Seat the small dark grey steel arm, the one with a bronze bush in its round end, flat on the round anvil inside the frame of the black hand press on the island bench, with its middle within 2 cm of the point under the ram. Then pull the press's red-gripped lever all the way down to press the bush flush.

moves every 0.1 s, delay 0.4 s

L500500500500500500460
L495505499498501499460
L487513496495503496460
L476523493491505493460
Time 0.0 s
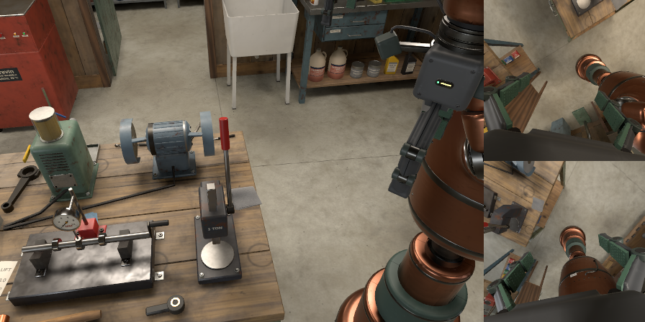C543 R565603507500600500561500580138e651557523 L561593349500600500560500580138e595548429

L466531491488507491460
L459538489486509489460e464527514
L455542487484511489500e462531515
L454545485483513489500e462535515
L453547485482513489500e462539516
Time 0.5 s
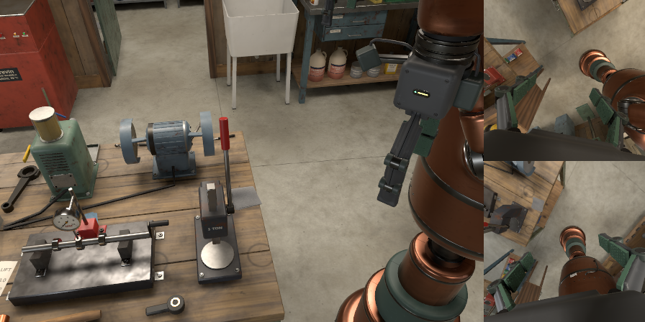C543 R566602507500600500561500580138e651557523 L556598348505600494563502577114e591550430

L453549486483514489500
L452549487483515490500
L452550487483516491500
L453550488483516492500e473546518
L454551490483517493500e477546518
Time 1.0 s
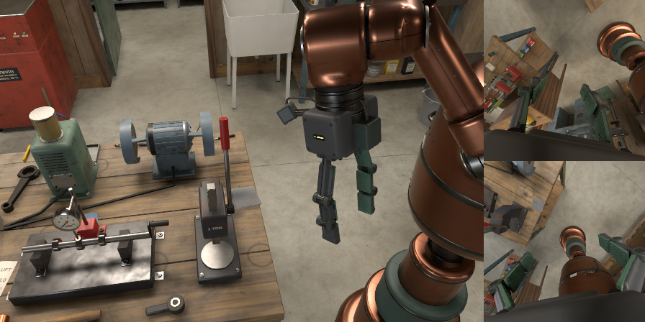C543 R565603507500600500561500580138e651557523 L537616342519593469576506565079e575564436

L454552492483517494500e481547518
L455553494483518496500e485548519
L455554496483519497500e488549520
L456554499484519498500e492548520
L458554501484520499500
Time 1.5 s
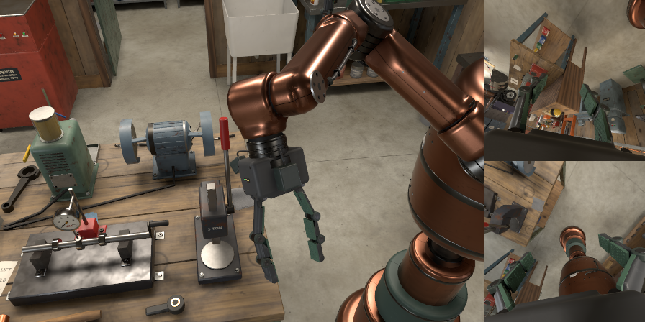C543 R565603507500600500561500580138e651557523 L517638337521579443589508544079e561583442

L460554504484520500500
L462554507485521501500
L464554511485521502500
L466554513486521503500
L468553516487521504500
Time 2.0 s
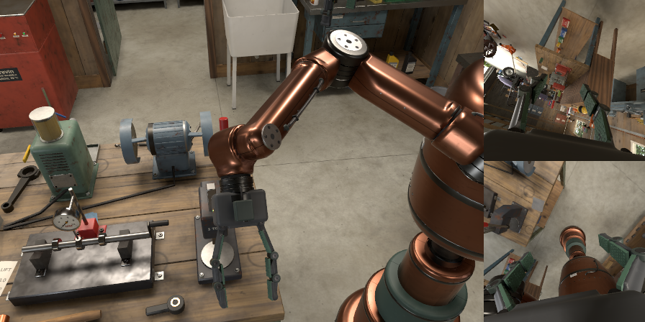C543 R565603507500600500561500580138e651557523 L498661335507562422598510517079e555604449

L470552519488522504500
L472551522488522505500
L474551524489523505500
L476550526490523504500
L478549528491524504500
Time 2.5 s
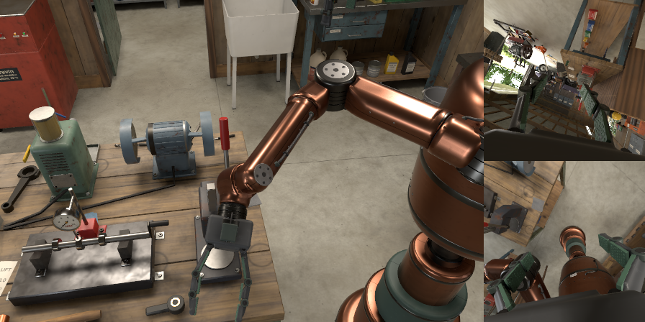C543 R565603507500600500561500580138e651557523 L483684340481544412598513485079e556627457

L481547530492524503500
L483547531493525502500
L485545532494525501500
L487544532495525500500e508530497
L489541533496525499500
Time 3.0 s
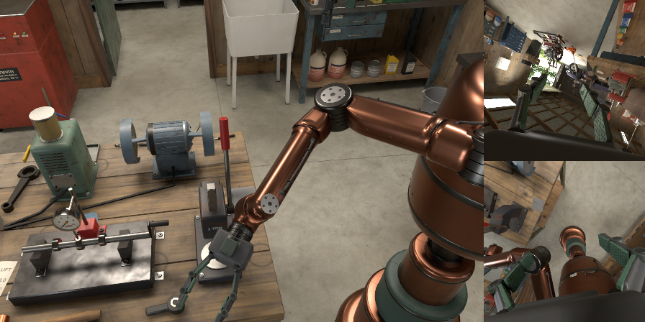C543 R565603507500600500561500580138e651557523 L472706350451529418587513452079e561646461

L491540533498525497500
L493537532499524495500e503520494
L495536531499524493500e503519494
L496533531500523491500e503519494
L498531529501523489500e498511493
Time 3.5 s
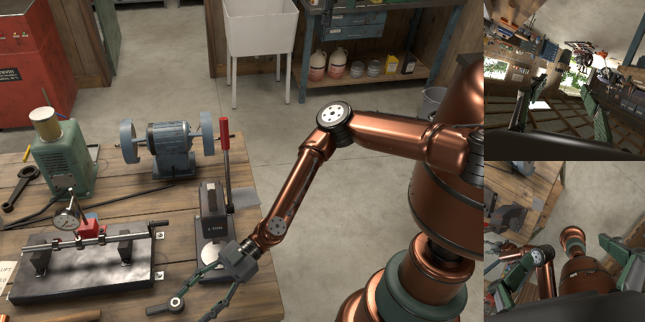C543 R565603507500600500561500580138e651557523 L466725363425523438565508424079e566661461

L498527528502522488500
L500525525502520486500e491501491
L500522523502518485500e490498491
L501518519502516485500
L501514515502513486500
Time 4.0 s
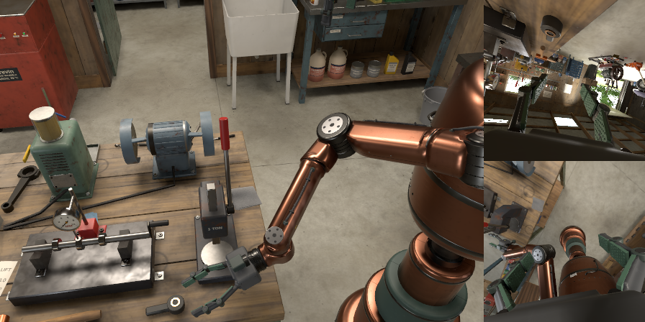C543 R565603507500600500561500580138e651557523 L464739376411532467536502407079e567669459

L501510513501511488500
L500507509501507491500
hold
hold
hold
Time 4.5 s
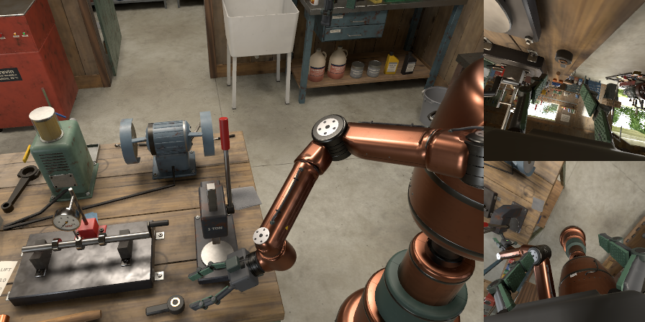C543 R565603507500600500561500580138e651557523 L464748385414551489512500401079e562667455

hold
L493508499500501500500
L484517498
L477526497
L473529497e493524477
L476528498e498528479
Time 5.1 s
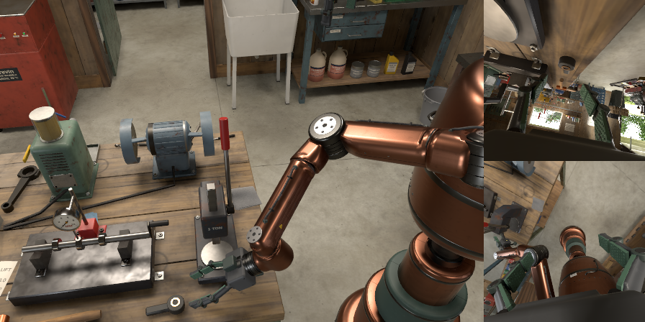C543 R565603507500600500561500580138e651557523 L464749387417556494508500400079e560665453

L480525499
L484520500
L487517499500500501485
L489515499
L492513499
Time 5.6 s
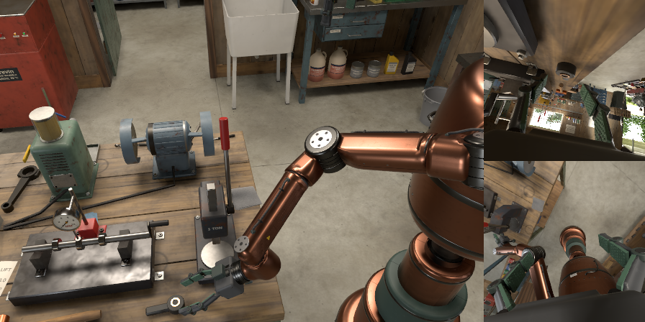C543 R565603507500600500561500580138e651557523 L456758386417556495507500400079e557672445

L495508500
hold
hold
L500499500500500500471
hold
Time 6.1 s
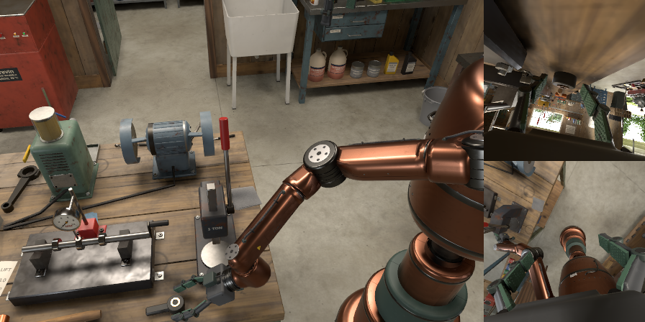C543 R565603507500600500561500580138e651557523 L449767385417555495507500400079e556678439

hold
hold
hold
hold
hold
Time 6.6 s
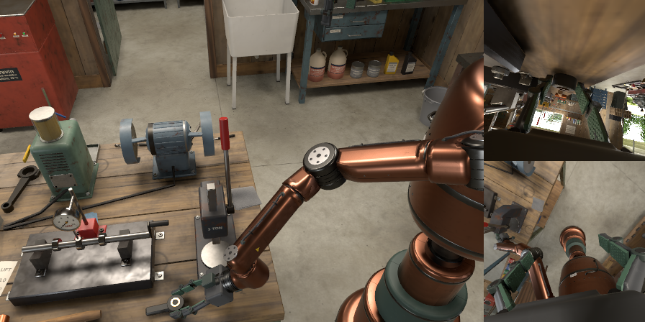C543 R565603507500600500561500580138e651557523 L449768386417555495506500400053e556679438

hold
hold
hold
L503488501
L508476503500501500500
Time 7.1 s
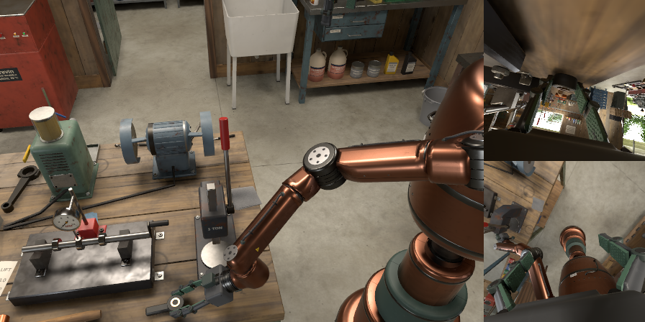C543 R565603507500600500561500580138e651557523 L449768386417555495506500400051e556679438

L518464509500507500500
L530460516500514500500
R503499501 L544463523500519501500
L553469527500522501500
L559478531500524501500
L561484533500525501500
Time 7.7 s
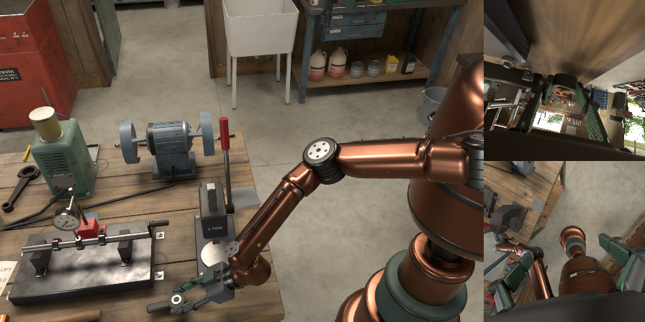C543 R565603507500600500561500580138e651557523 L451762386417556497504500400051e556675442

L561490534500524501500
L558494533500523501500
L551498530501520501500e519513508
L542501527501518501500e515511505
L530504523501514501500
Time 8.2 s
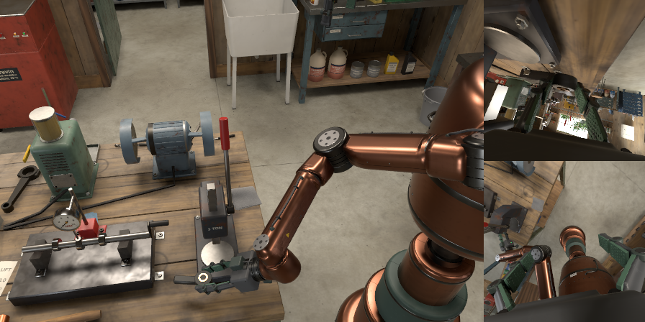C543 R565603507500600500561500580138e651557523 L473751397420557522474500404051e565676452

L520505519500511501500
L510504513
hold
hold
hold
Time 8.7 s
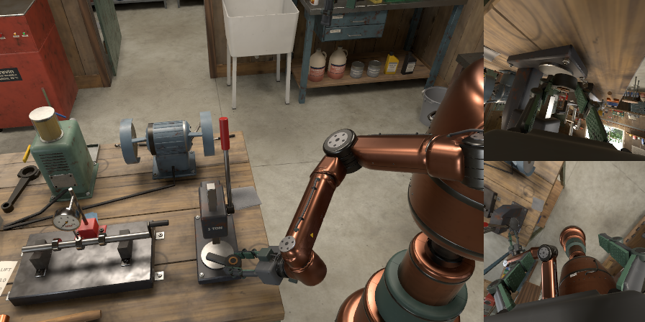C543 R565602507500600500561500580138e651557523 L493751410429556543448500415051e573682456

L501498500
L501498500501500501500
hold
hold
hold
hold
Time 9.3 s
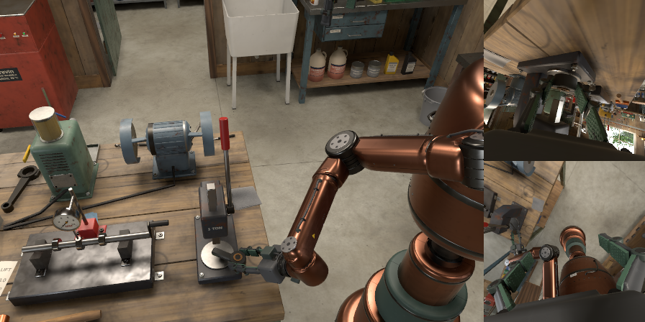C543 R565603507500600500561500580138e651557523 L495752413432556547443500417051e575683457

L501498500
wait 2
L494498506
L486498511
L479498516
L477499517
L479500515
L483502513
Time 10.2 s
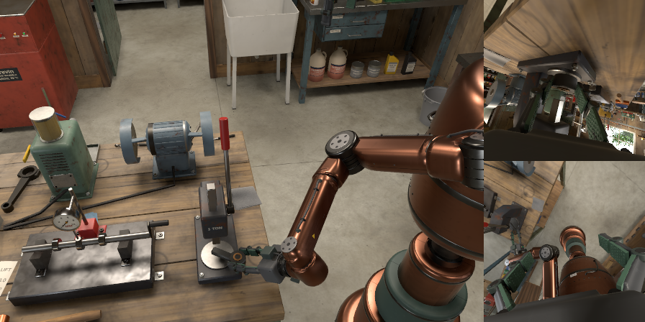C543 R565602507500600500561500580138e651557523 L494752414431556547444500417051e575683456

L487505509
L490507508
L493509505
L496509503
L499507500
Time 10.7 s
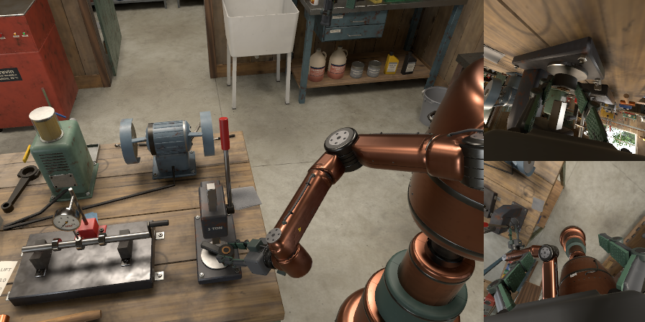C543 R565603507500600500561500580138e651557523 L485753420432556547443500418051e574681457

L500506500500500500518
hold
hold
hold
hold
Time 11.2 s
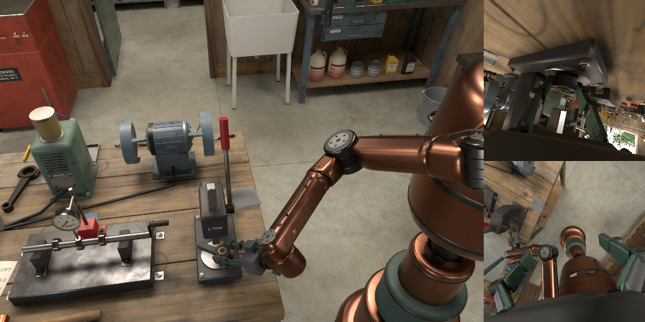C543 R565603507500600500561500580138e651557523 L483757422431556547444500417051e574682456

hold
hold
hold
L510495493
L520491486
L530485479499500502500
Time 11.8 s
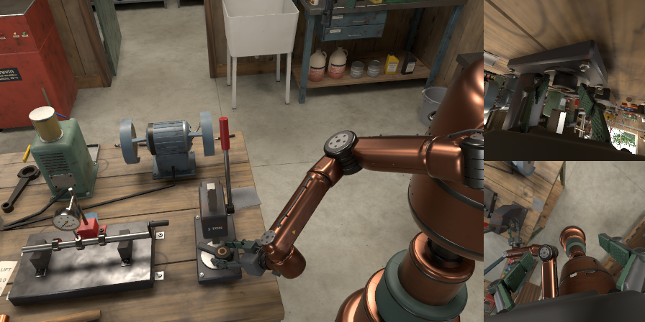C543 R565603507500600500561500580138e651557523 L483758422431556547443500418069e574682456

L534481476499501505500e506504502
L530479477497503511500
L523478479494505516500
L515477482492506520500
L511476483491506521487
L507476484490507522500
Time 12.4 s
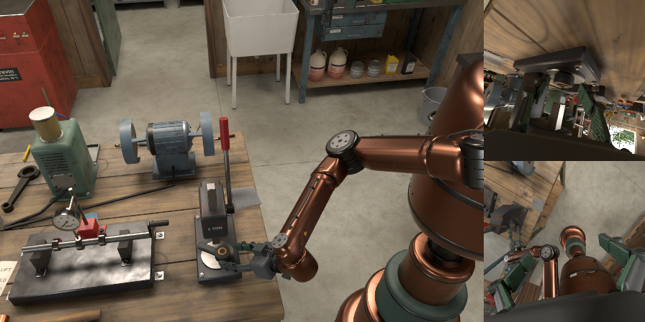C543 R565603507500600500561500580138e651557523 L489755417431555546444499417069e576683457

L505475484490507522500
L501474484489507522500
L499474485488506521500
L498474487487506520500e500511489
L497473488487507520500
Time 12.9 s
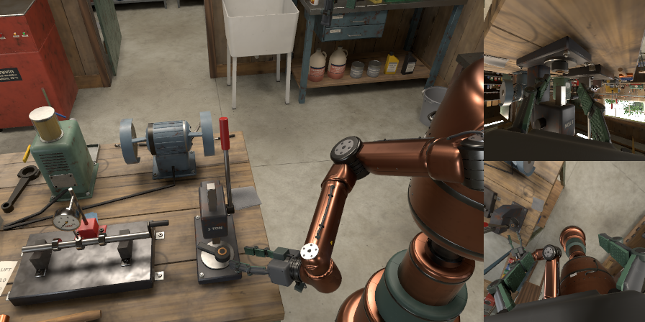C543 R565602507500600500561500580138e651557523 L498744408421541547441474423063e580689456

L496473489486507519500
L494473491486507519500
L493472493486507519500
L493472493486507518500e504514487
L493471495485507518500e508518486
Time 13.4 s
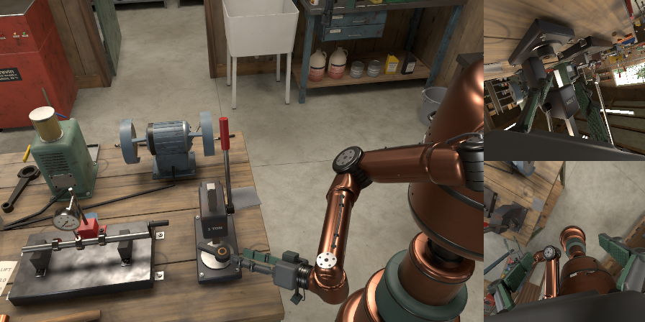C543 R565603507500600500561500580138e651557523 L498733402416525549447444437056e581695451

L493472496484506518500e509518485
L493472498484506518500e512521484
L492471499484507517500e516524480
L493472501484507517500e516525477
L493472503484507517500e515524475
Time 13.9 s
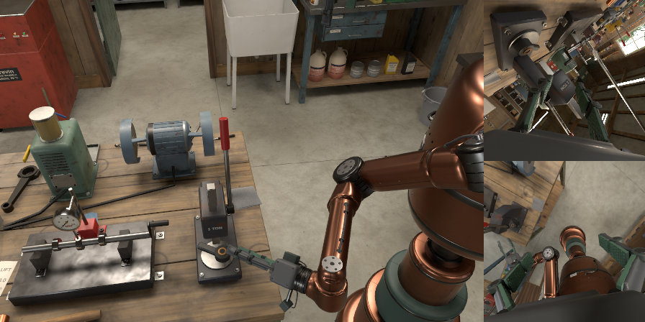C543 R565602507500600500561500580138e651557523 L495721399417513554459420457056e582700446

L494472504484507517500e512521476
L494472505484507516500e510520474
L494472507484507516500e508517474
L495473508483507516500
L495472509483507516500e499509478
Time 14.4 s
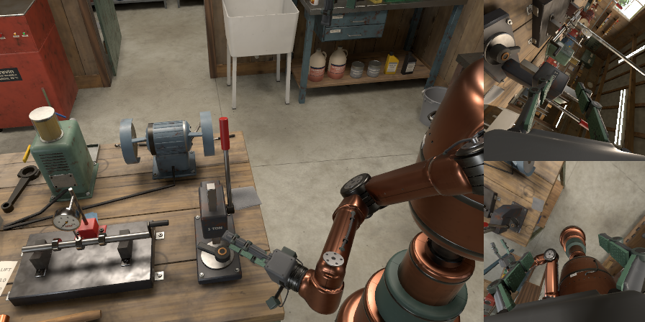C543 R565602507500600500561500580138e651557523 L491710399420507560478404482056e588710437

L496472510482507515500e500510474
L497473512482508515500e499509474
L498473513482508515500e494505478
L498474513483508515500e492504479
L499474514483508514500e495506473
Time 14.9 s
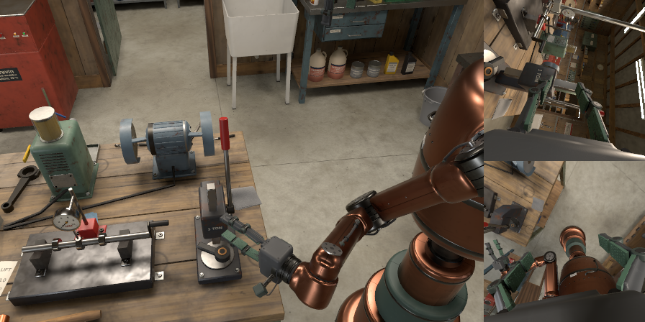C543 R565602507500600500561500580138e651557523 L489698401425505566501400508056e590716427

L499475515482508514500e495506472
L501475516482508514500e491502476
L501475516482508514500e489500477
L502476517482508514500e491501470
L503476518482509513500e491500469
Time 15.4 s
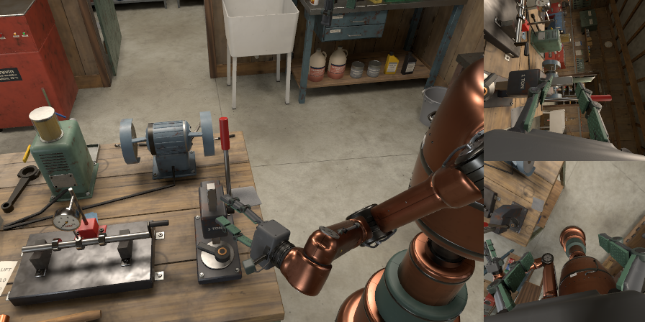C543 R565603507500600500561500580138e651557523 L487687407432508573524408533056e588719417

L504477519482509513500e488498471
L504477518482509513500e488497466
L504478519481509513500e487495465
L505478519481509513500e484492469
L506477519482509513500e483490467
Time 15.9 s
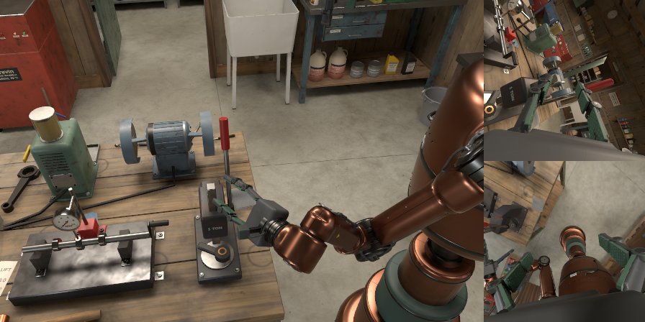C543 R565603507500600500561500580138e651557523 L488676414439516577545427551056e585720405

L507478519482509513500e483489463
L507479520482509513500
L508479520481509512500
L508479520481509512500e477479472
L508479519481509512500e477475465
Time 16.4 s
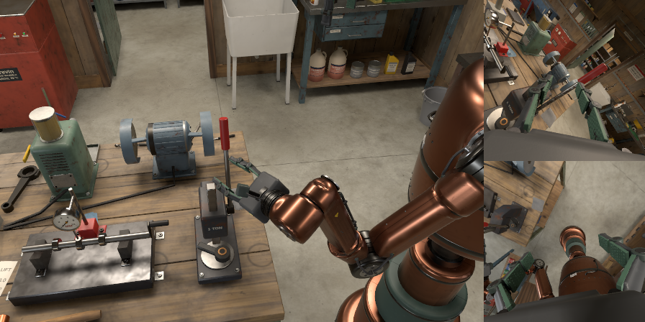C543 R565603507500600500561500580138e651557523 L489667422445527579564453561056e578717391

L509481518482510512500e477474466
L509481516483509511500e478472467
L508483515485509510500e480471468
L506485513487507508500e483473474
L506489510490506507500
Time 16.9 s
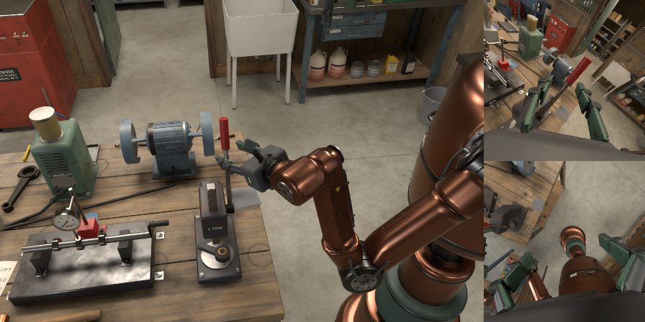C543 R565602507500600500561500580138e651557523 L492658430449540576578484561056e569710378

L504492507493504505500
hold
hold
hold
L496504506
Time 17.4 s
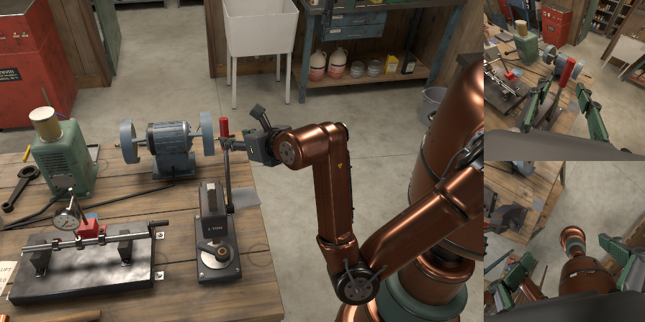C543 R565602507500600500561500580138e651557523 L495652436451549572585506553056e561698366

L491509514501500499500
L486515522
L483518525
L483517525
L485515522500500500480
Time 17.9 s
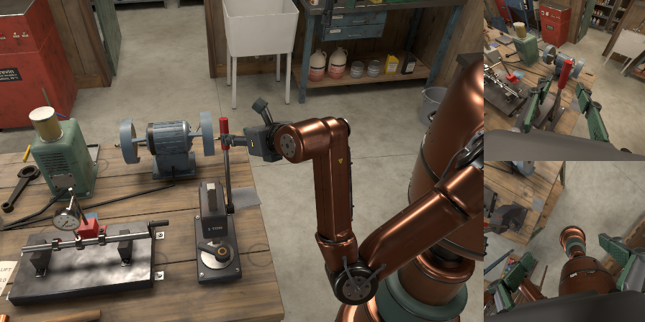C543 R565602507500600500561500580138e651557523 L495650437451551571586512550056e560696365

L488513519
L491511515
L495507510
hold
hold
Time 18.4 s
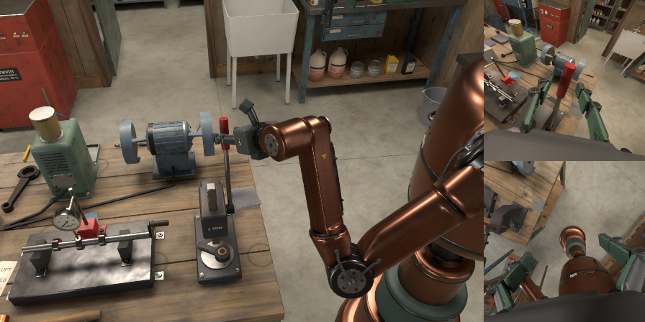C543 R565603507500600500561500580138e651557523 L488657447452551572586510550056e559698370

L500500500500499501476
Le501503504
hold
L501499501500500500500
hold
